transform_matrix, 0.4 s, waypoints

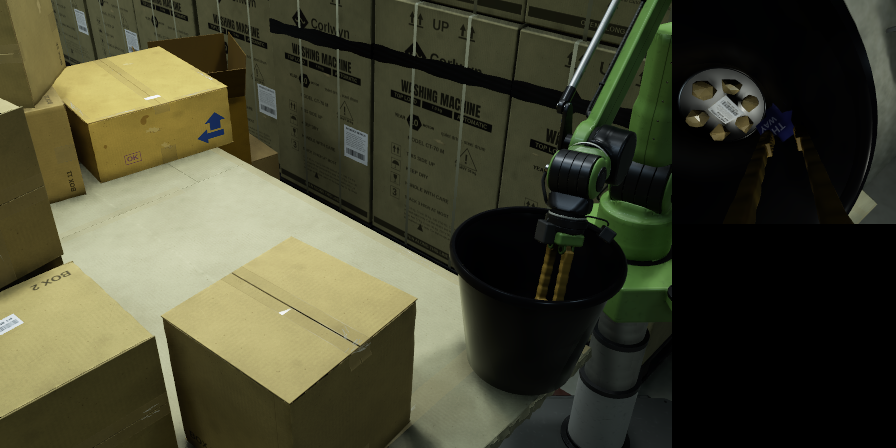R 383 479 1111, 14 33 -93, -24 92 29, 30. Camera 713 1433 1912, 3 -84 -54, -100 -3 -2
matrix: -0.959 -0.244 0.143 0.383 -0.186 0.925 0.332 0.479 -0.213 0.292 -0.932 1.111; gripper: 0.030

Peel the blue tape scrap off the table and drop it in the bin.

matrix: -0.958 -0.246 0.148 0.390 -0.186 0.925 0.333 0.443 -0.219 0.291 -0.931 1.127; gripper: 0.076
